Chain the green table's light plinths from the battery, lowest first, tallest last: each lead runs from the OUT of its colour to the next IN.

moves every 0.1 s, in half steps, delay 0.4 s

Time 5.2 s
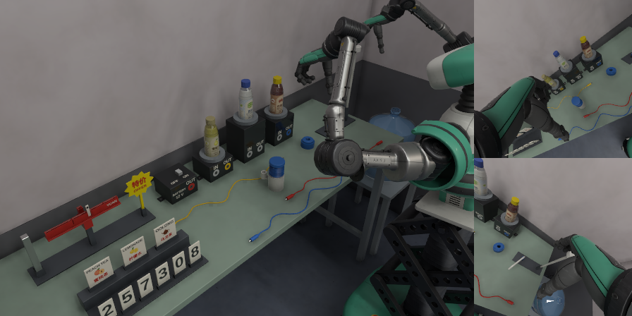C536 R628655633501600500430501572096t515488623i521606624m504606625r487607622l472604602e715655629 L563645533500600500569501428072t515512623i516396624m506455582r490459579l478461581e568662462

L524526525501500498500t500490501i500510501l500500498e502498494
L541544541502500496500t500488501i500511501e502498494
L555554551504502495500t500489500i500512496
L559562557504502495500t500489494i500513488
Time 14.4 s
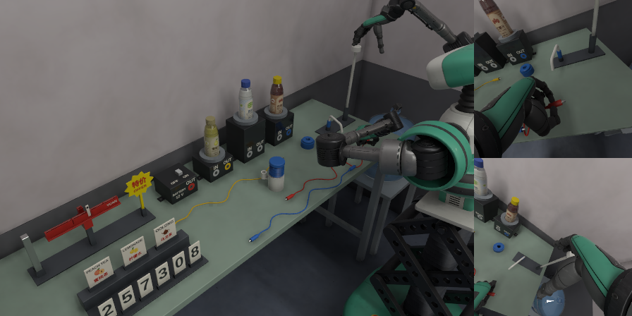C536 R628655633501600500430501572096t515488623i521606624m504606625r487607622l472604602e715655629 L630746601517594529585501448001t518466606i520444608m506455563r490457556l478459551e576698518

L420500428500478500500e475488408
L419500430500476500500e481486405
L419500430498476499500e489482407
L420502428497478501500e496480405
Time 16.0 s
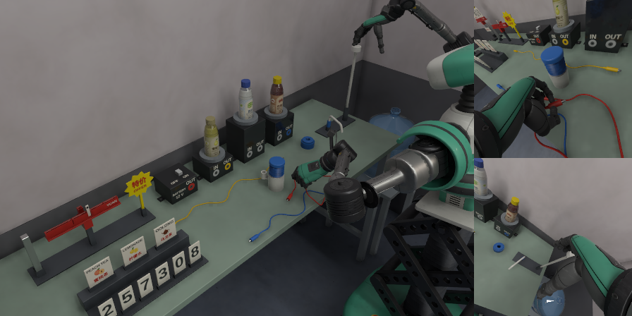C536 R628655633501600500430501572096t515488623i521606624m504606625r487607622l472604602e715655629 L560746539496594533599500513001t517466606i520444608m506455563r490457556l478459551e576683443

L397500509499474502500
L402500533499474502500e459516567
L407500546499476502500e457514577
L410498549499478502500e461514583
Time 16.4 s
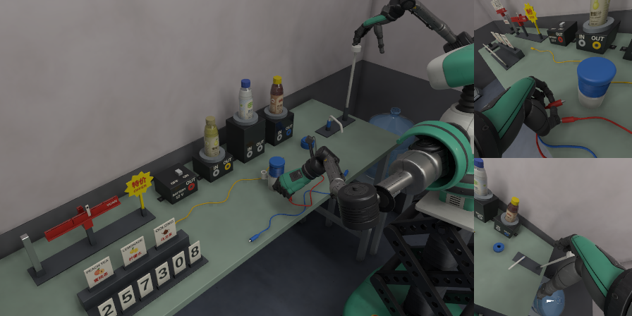C536 R628655633501600500430501572096t515488623i521606624m504606625r487607622l472604602e715655629 L540746528490595531595500531001t518466606i520444608m506455563r490457556l478459551e578681439

L418500546500480500500e468514582
L426500543499480502500
L436504539499480502500
L448510532499480502500
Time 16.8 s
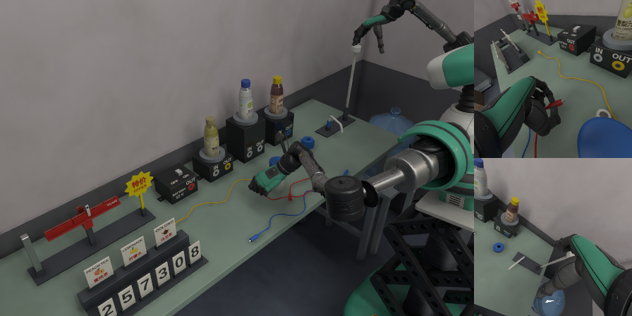C536 R628655633501600500430501572096t515488623i521606624m504606625r487607622l472604602e715655629 L519746535485595529588500547001t518466606i520444608m506455563r490457556l478459551e570684454

L461518525499482502500
L477524514499482502500
L491522507501486503500
hold
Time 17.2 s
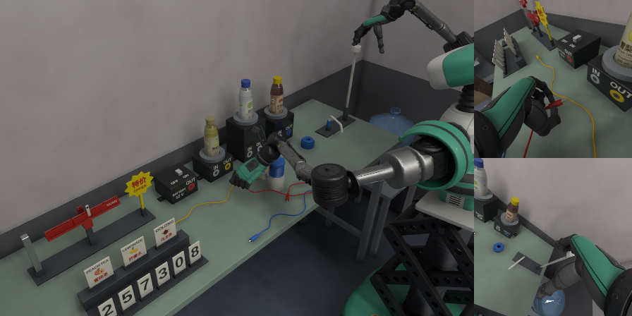C536 R628655633501600500430501572096t515488623i521606624m504606625r487607622l472604602e715654629 L503747543481595526580500560001t518466606i520444608m506455563r490457556l478459551e565687470

hold
L500500500500500500500
L500500500
hold
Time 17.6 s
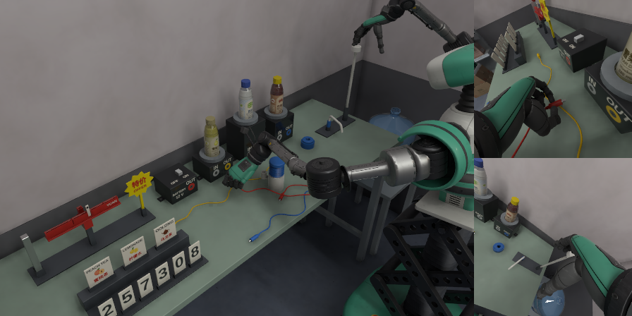C536 R628655633501600500430501572096t515488623i521606624m504606625r487607622l472604602e715655629 L498751546478595524573500569001t518466606i520444608m506455563r490457556l478459551e565690477

hold
hold
L486500514498498499500
L473502528
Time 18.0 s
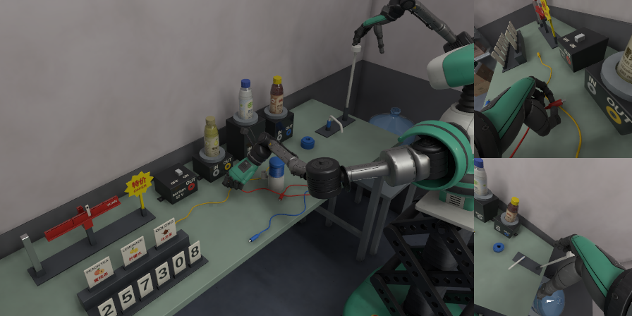C536 R628655633501600500430501572096t515488623i521606624m504606625r487607622l472604602e715655629 L498751546477595524573500569001t518466606i520444608m506455563r490457556l478459551e565690477

L468502535499498497500
L468502530499498497500e500500556
L471500527498498499500
L477498523
L484498517
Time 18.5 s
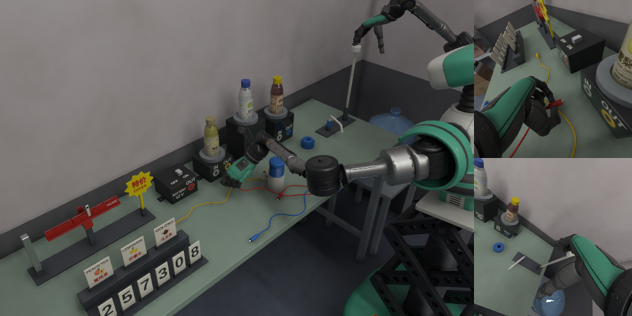C536 R628655633501600500430501572096t515488623i521606624m504606625r487607622l472604602e715655629 L495752549478595523572500569001t518466606i520444608m506455563r490457556l478459551e565691485

L488500512
L490500509
L492500508
L493498506
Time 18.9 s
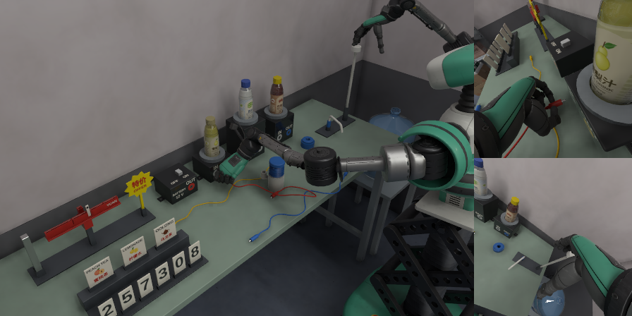C536 R628655633501600500430501572096t515488623i521606624m504606625r487607622l472604602e715655629 L489752555479595521571500570001t518466606i520444608m506455563r490457556l478459551e566691494

L495498507
hold
hold
hold
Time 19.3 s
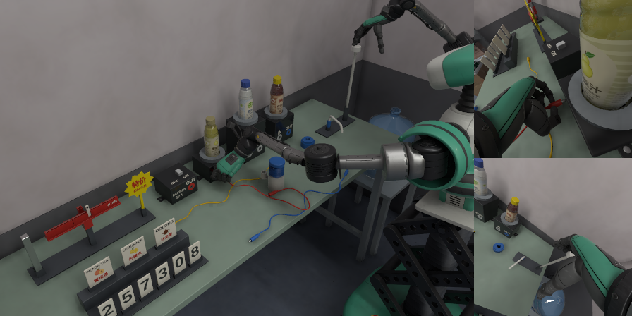C536 R628655633501600500430501572096t515488623i521606624m504606625r487607622l472604602e715655629 L487752557479595521571500570001t518466606i520444608m506455563r490457556l478459551e566691498

L499500502
hold
hold
L500500504t502486492i502514490m500500501r500500501
L500500506t503476484i504522482m500500502r500501502l500500501
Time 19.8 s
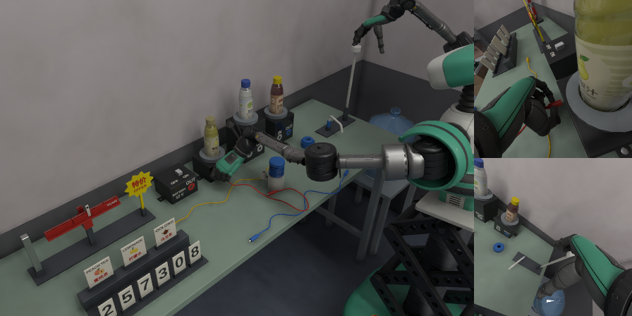C536 R628655633501600500430501572096t515488623i521606624m504606625r487607622l472604602e715655629 L487752557479595521571500570001t518466606i520444608m506455563r490457556l478459551e567691498

L499500508t505472479i506526477m500500501r500500501
L496500509l500499500
L495500511t505471480i507527477m500500499r500499499l500500499
L494498510
L493498512500500500500
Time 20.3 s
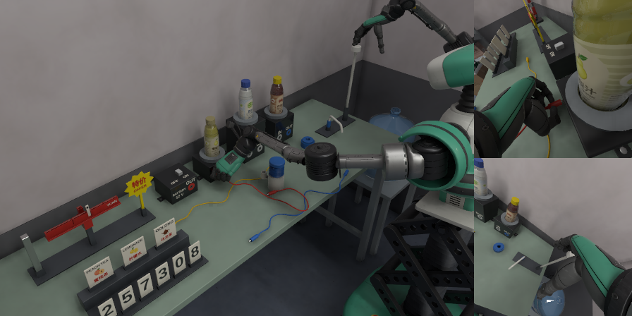C536 R628655633501600500430501572096t515488623i521606624m504606625r487607622l472604602e715655629 L487752558479595522571500570001t518465606i519444608m506455564r490458557l478459552e567692499

L493498512
L493498512
L493498512i507529475
hold
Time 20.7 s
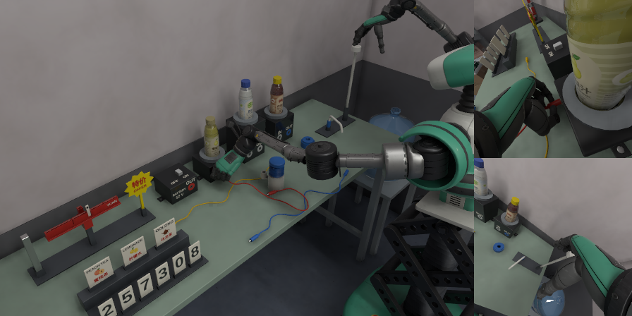C536 R628655633501600500430500572096t515488623i521606624m504606625r487607622l472604602e715655629 L486752559479595521571500570000t518464606i518443608m506455563r490457556l478458551e568692502

hold
hold
L499498508t505473479i507529476
L502500505
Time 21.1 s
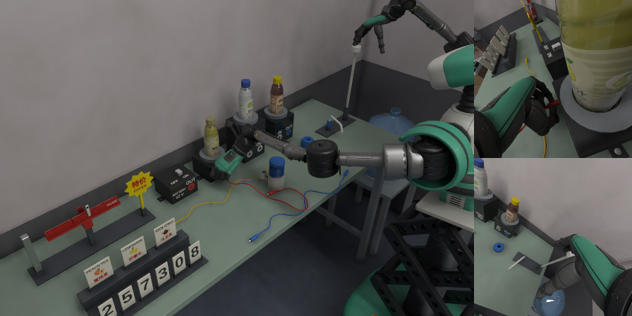C536 R628654632500600500430500572096t515488623i521606624m504606625r487607622l472604602e715655629 L486752559479595521571500571000t517463606i518443608m506455563r490457556l478459551e568692504

L504500502
L507500499
hold
hold
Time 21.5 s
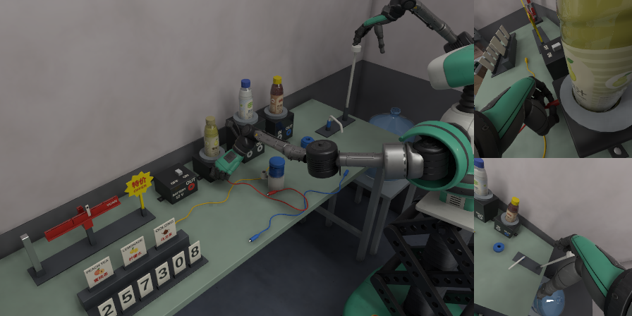C536 R628655633501600500430500572096t515488623i521606624m504606625r487607622l472604602e715655629 L486752560479595521571500571000t517463606i518442608m506455563r490457556l478459551e568692502

hold
Lt502485491i504517490
L504498502t499500500i500501500
Lt500501500i500499500
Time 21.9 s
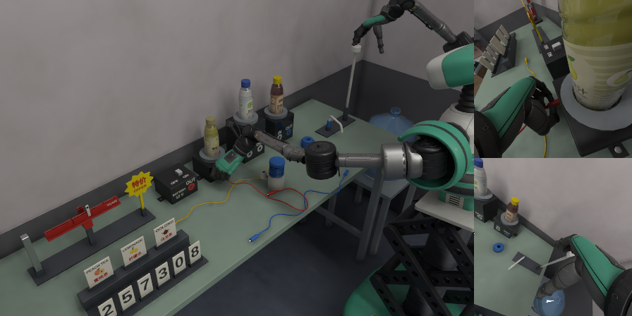C536 R628655633501600500430501572096t515488623i521606624m504606625r487607622l472604602e715655629 L486753559479595521571500570000t518463606i518442609m506455563r490457556l478459551e567692501

L504496500t500501500i500498500
L513478490t500502499i500499499
L523454477t500503500i500499499
L535436463t500508501i499493498m500501504r500502503l501502502e480466427
L543432453t500508500i499492499m500500506r500501503l501503503
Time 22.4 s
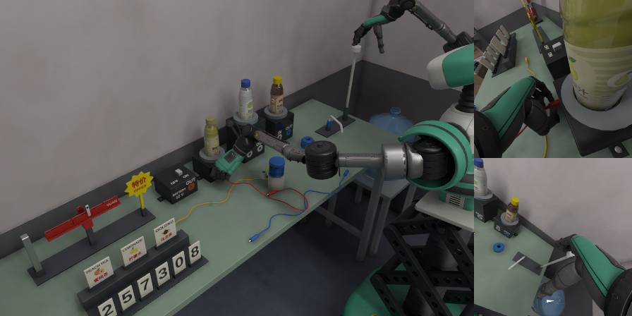C536 R628655633501600500430501572096t515488623i521606624m504606625r487607622l472604602e715655629 L486752559479595521571500570002t518464606i518440609m506455563r490457556l478459551e567692501

L550434447m500500506r500502506l501501505
L552432443i500498500m500500506l500500503
L555434440t500501500m500501505l500500502
L555434440r500500502l500500502
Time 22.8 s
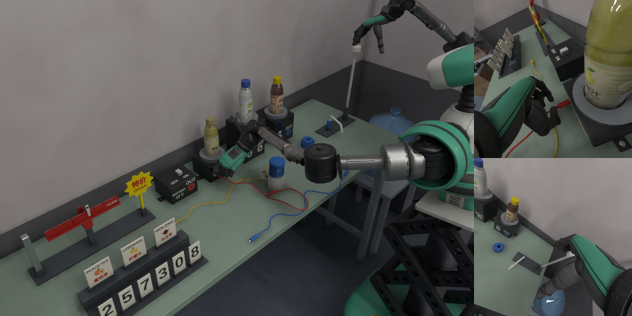C536 R628655633501600500430501572096t515488623i521606624m504606625r487607622l472604602e715655629 L492742554478595521571501570009t518470607i518436608m506456565r490458558l478460552e564686486

L553436444r500500502
L550440447m500500501
L546444452r500500502l500500502
L539452458
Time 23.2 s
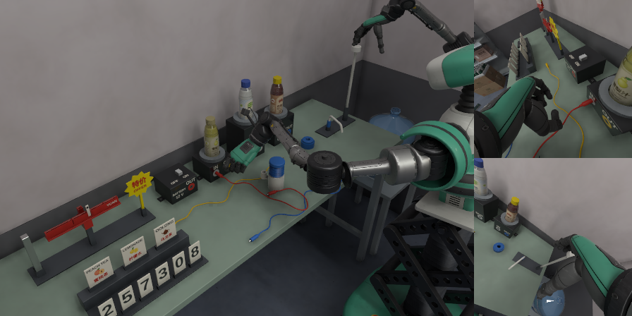C536 R628655633501600500430501572096t515488623i521606624m504606625r487607622l472604602e714655629 L503728542478595522571501570014t518474606i517432608m506457573r490459563l478461556e565681468

L524472473
Ll501500501
Lr500501501
hold
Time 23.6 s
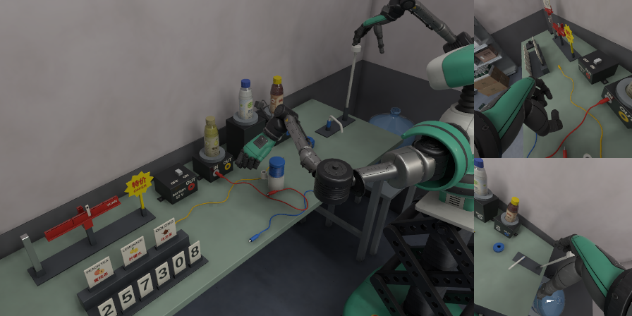C536 R628655633501600500430501572096t515488623i521606624m504606625r487607622l472604602e714655629 L514716531478595521571501570014t518474606i517432608m506457574r490459565l478461558e568679457

hold
B500503500
B500507500
L499500497501500498500 B500512500
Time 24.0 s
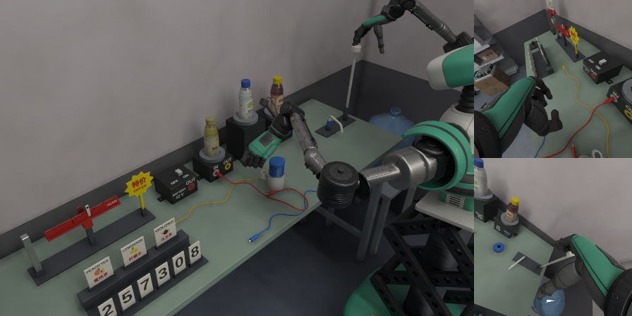C536 R628655633501600500430501572096t515488623i521606624m504606625r487607622l472604602e714655629 L516714529478595521571501570014t518474606i517432608m506457574r490460566l479461560e569678455

B500517500
B500523500
B500527500
B500531500
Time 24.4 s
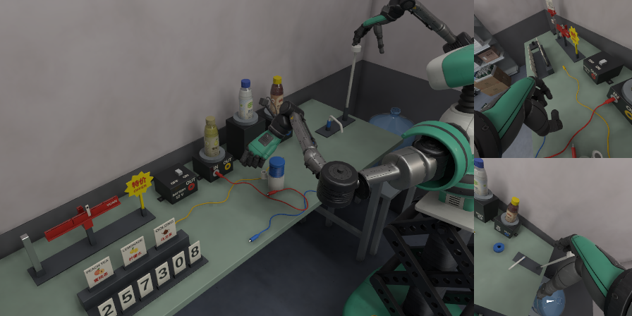C536 R627655632500600500430501572096t515488623i521606624m504606625r487607622l472604602e713655627 L515713528478595521571501570014t518474606i517432608m506457574r490460566l479461560e567678454

B500536500
B500541500
B500544500
B500547500
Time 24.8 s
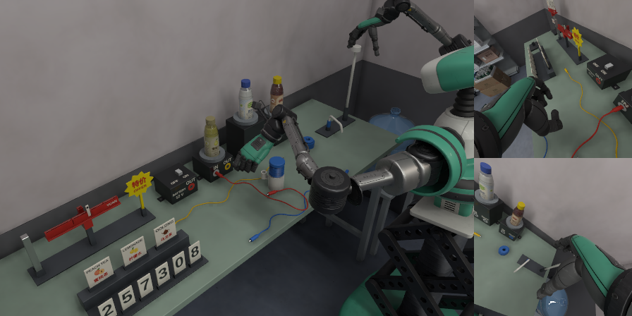C536 R619655625501600500430501572096t515488623i521606624m504606625r487607622l472604602e705655619 L507714520479595521571500570014t518474606i517432608m506457574r490460566l479461560e559678446

B500551500
B499554500
B499557500
B500559500
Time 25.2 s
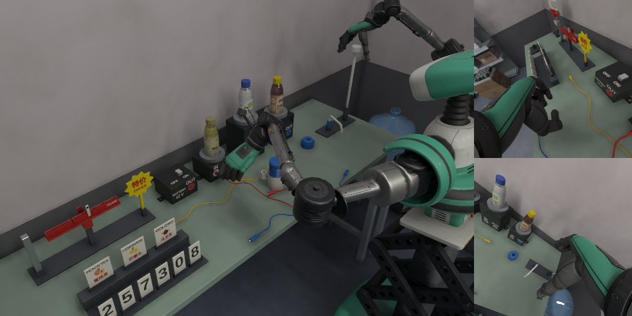C536 R606655612501600500430501572096t515488623i521606624m504606625r487607622l472604602e691655606 L494714508479595521571500570014t518474606i517432608m506457574r490460566l479461560e545678433

B500561500
B500562500
B500564499
B500564499
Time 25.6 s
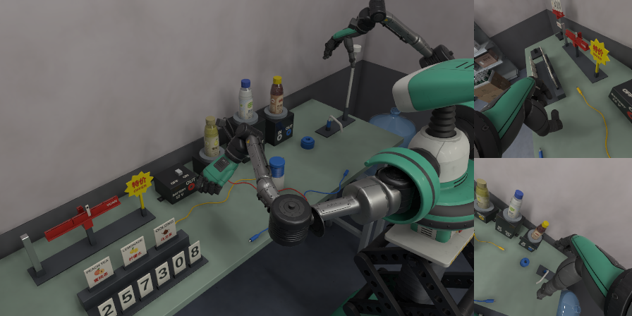C536 R590655596501600500430501572096t515488623i521606624m504606625r487607622l472604602e674655589 L478714491479595521571500570014t518474606i517432608m506457574r490460566l479461560e528678416

B500565500
B500565501
B500564500
B500563500
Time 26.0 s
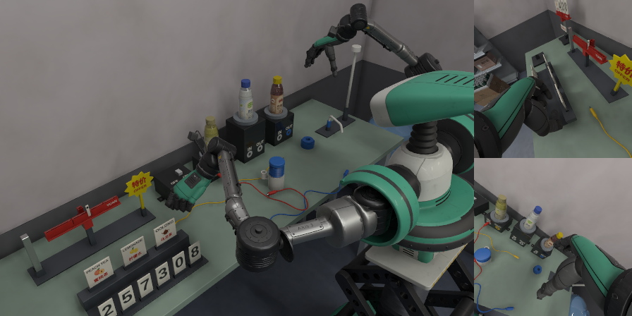C536 R570655577501600500430501572096t515488623i521606624m504606625r487607622l472604602e654655570 L458714473479595521571500570014t518474606i517432608m506457574r490460566l479461560e508678397

B500562500
B499560500
B499558500
B500556500
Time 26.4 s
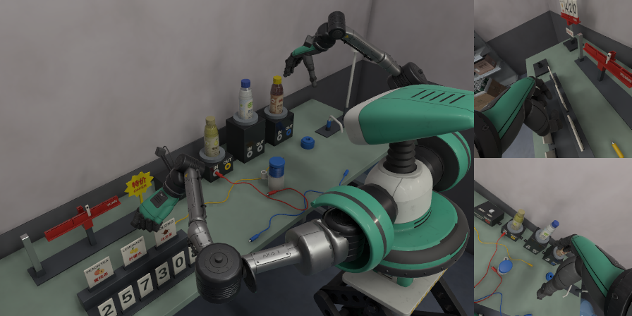C536 R550655558501600500430501572096t515488623i521606624m504606625r487607622l472604602e634655551 L438714454479595521571500570014t518474606i517432608m506457574r490460566l479461560e488678378

B500553500
B500550500
B500546500
B500543500
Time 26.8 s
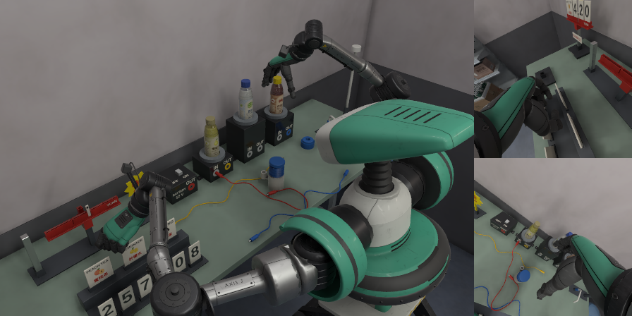C536 R532655540501600500430501572096t515488623i521606624m504606625r487607622l472604602e616655534 L419714435479595521571500570014t518474606i517432608m506457574r490460566l479461560e470678360

B500539500
B500534500
B500529500
B500525500
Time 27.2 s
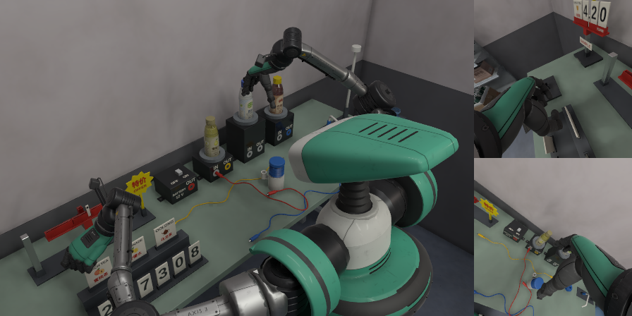C536 R516655525501600500430501572096t515488623i521606624m504606625r487607622l472604602e601655520 L404714421479595521571500570014t518474606i517432608m506457574r490460566l479461560e456678346

B500521499
B500516500
B500510500
B500505500
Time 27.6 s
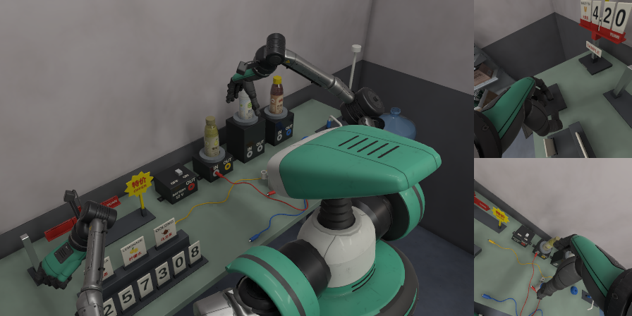C536 R506655515501600500430501572096t515488623i521606624m504606625r487607622l472604602e592655510 L394714411479595521571500570014t518474606i517432608m506457574r490460566l479461560e446678337

hold
hold
hold
hold
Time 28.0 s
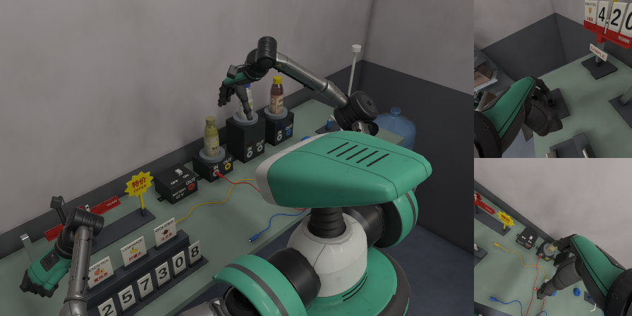C536 R502655511501600500430501572096t515488623i521606624m504606625r487607622l472604602e588655507 L389714407479595522571500570014t518474606i517432608m506457574r490460566l479461560e442678334

hold
Rm500498500
Ri498500500m500481499r500489501l500498501
Ri496500500m500456485r500458494l502476507
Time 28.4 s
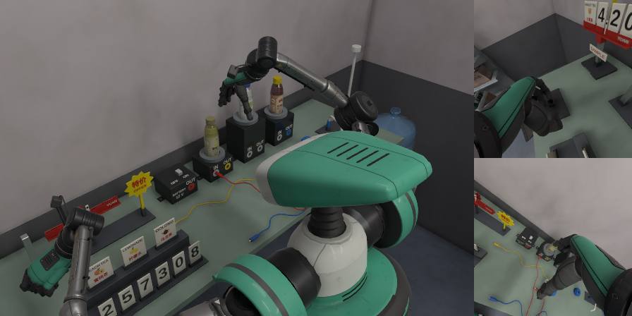C536 R502655512501600500430501572096t515488623i521606624m504606625r487607622l472604602e589655507 L390714407479595521571500570014t518474606i517432608m506457574r490460566l479461560e442678334

Ri495500500m502445462r502437467l506446496
Rm502459456r503449447l507439468
Ri498500500m502482469r502477457l505461455
Rl501489465
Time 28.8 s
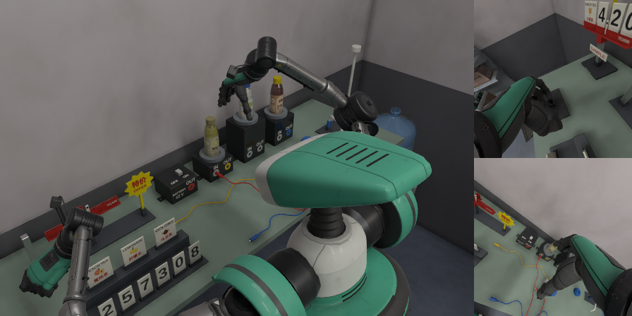C536 R502655511501600500430501572096t515488623i520606624m504594625r487599622l472602603e588655507 L390714407479595521571500570014t518474606i517432608m506457574r490460566l479461560e442678334

Rm500499494r500500496l500501484
Ri500499500m500500495r500500495
R512514507499506502500t500506501i500494501l501500497
R530538517500516504500t500511501i500489501
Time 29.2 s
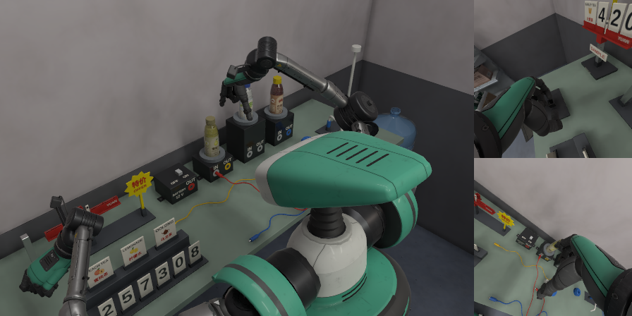C536 R502655511501600500430501572071t515488623i516605624m506544580r490540572l479537570e588655507 L390714407479595521571500570014t518474606i517432608m506457574r490460566l479461560e442678334

R547560528499526508500t500512501i500486498
R558572533498532510500t500511499i499486492
R560578533498536510500t500511494i500486485
R561580532499536508500t500513485i501488485
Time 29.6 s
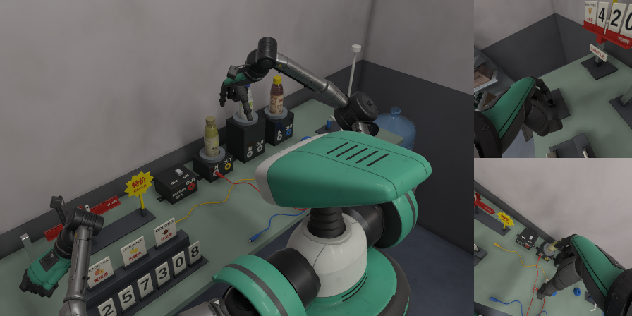C536 R503657512500600500433500574066t515491624i516601625m506544574r490540567l479539561e592657508 L389714407479595521571500570014t518474606i517432608m506457574r490460566l479461560e442678334

R560582533499536508500t500511484i501490491
R562582534499536508500t500509488i501490497
R562582534498536510500t501510495i501495500
R562582532498536510500t502510498i501495500
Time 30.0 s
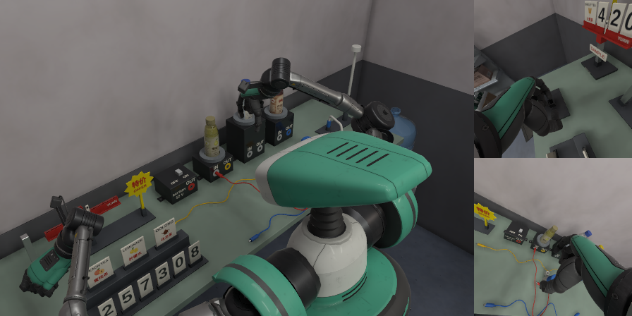C536 R515673519492600500453497588040t515507621i515580614m506544574r490540566l479539560e608667508 L390714407479595521571500570014t518474606i517432608m506457574r490460566l479461560e442678334

R562582532499536508500t501502499i501495498r500501499l500500499
R560582533501538509500t501510497i503485494m500500497r500501498l500500498
R560582533500538511500t500499500i500499500m501500500r500501500l500501500
R561582532498536510500t500502501m500500501r500500501
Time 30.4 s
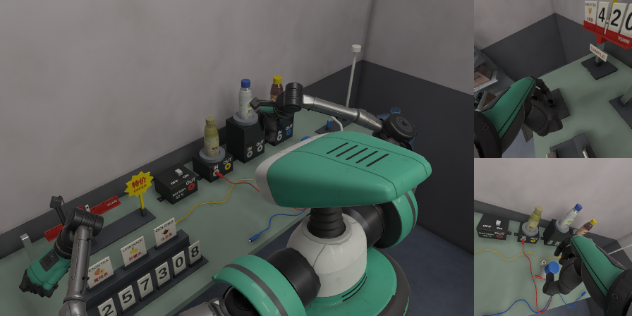C536 R528691527485599502478495597021t516521607i517570608m506544574r490540566l479539560e624674503 L390714407479595521571500570014t518474606i517432608m506457574r490460566l479461560e442678334

R561584532499536508500i498507503r500500501l500500501
R558586533501536509500
R553588528501534509500
R547592524499530508500
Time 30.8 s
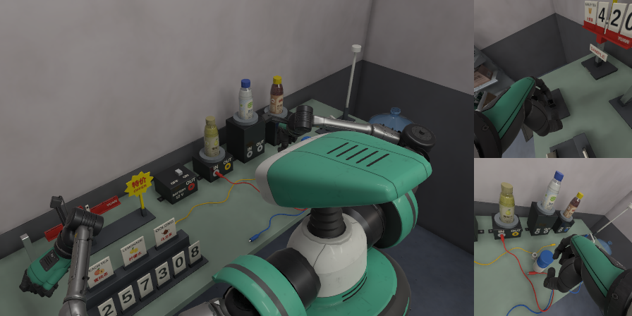C536 R541708534478597506506495600011t517527606i519562606m506543573r490541566l479539559e636677495 L390714407479595521571500570014t518474606i517432608m506457574r490460566l479461560e442678334

R534590518500526506500
R522584514500520506500
R514576508500514504500
R509568504499512502500
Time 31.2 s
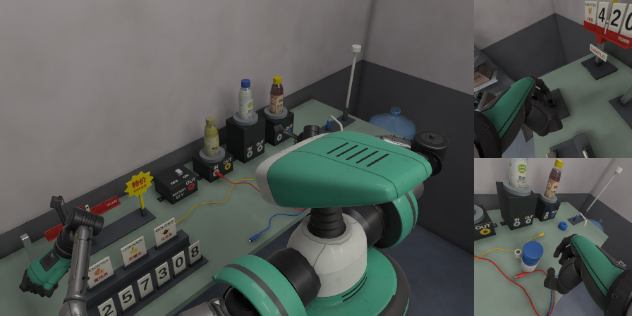C536 R552727541474596511531497595014t517527607i517567608m506544574r490540566l478539560e641678491 L390714407479595521571500570014t518474606i517432608m506457574r490460566l479461560e442678334

R504556502499508502500
R500544500499506502500
R501528498
R501512498
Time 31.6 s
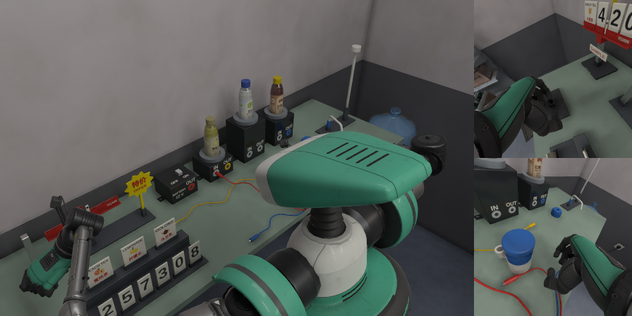C536 R557745544472595515544499590014t517527607i517567608m506544574r490540566l478539560e639680492 L390714407479595521571500570014t518474606i517432608m506457574r490460566l479461560e442678334

hold
hold
hold
hold
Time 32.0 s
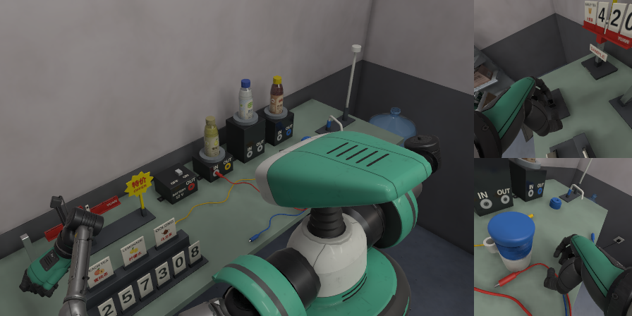C536 R557754544471595515548501588014t517527607i517567608m506544574r490540566l478539560e638681493 L390714407479595521571500570014t518474606i517432608m506457574r490460566l479461560e442678334

hold
hold
R500498500
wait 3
R500502500
R500508500
R498510499
R499510497
R499510497
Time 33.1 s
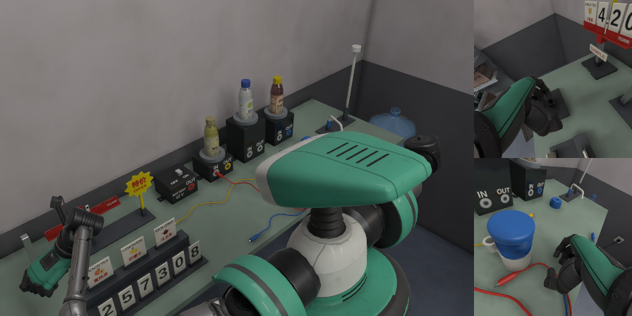C536 R557753544471595515548500588014t517527607i517567608m506544574r490540566l478539560e638681494 L390714407479595521571500570014t518474606i517432608m506457574r490460566l479461560e442678334

R497512497
R496512498
R500510500
R502510501
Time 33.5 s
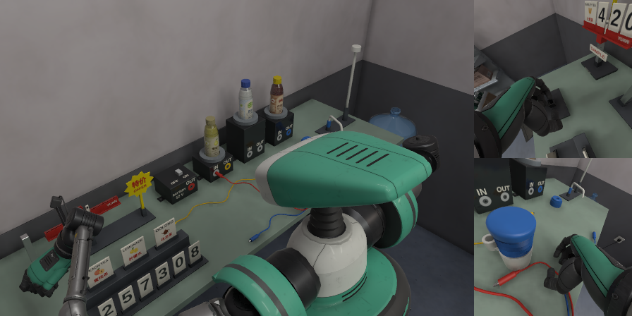C536 R557756543471595515548500588014t517527607i517567608m506544574r490540566l478539560e637682494 L390714407479595521571500570014t518474606i517432608m506457574r490460566l479461560e442678334

R500508500
R500508500
R500508500
R500508500
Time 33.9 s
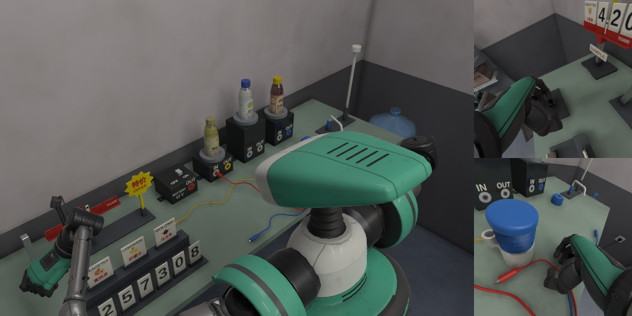C536 R556758543471595515548501588014t517527607i517567608m506544574r490540566l478539560e636683495 L390714407479595521571500570014t518474606i517432608m506457574r490460566l479461560e442678334

R501508498
R501508498
R500508500
R500506500
